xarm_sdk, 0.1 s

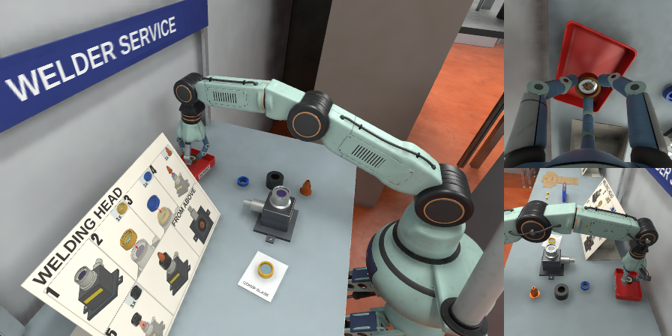R 682 -57 64, 8 -1 -100, -95 31 -8, 35, tips 0 -26 146, 22 13 146, -22 12 146. Base. Camera 281 631 667, 20 -75 -64, -95 -30 6
arm.set_servo_cartesian([682.5, -57.2, 63.7, -175.3, 0.8, -108.0])
arm.set_gripper_position(208)
arm.move_thumb(0.0, -25.8, 146.4)
arm.move_index(22.2, 12.6, 146.4)
arm.move_middle(-21.5, 12.4, 145.9)
base.move(0.0, 0.0, 0.0)

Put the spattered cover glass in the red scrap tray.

arm.set_servo_cartesian([683.3, -55.7, 40.0, -176.0, 0.5, -107.2])
arm.set_gripper_position(119)
arm.move_thumb(0.0, -18.3, 143.8)
arm.move_index(13.0, 6.6, 142.4)
arm.move_middle(-12.6, 8.0, 142.6)
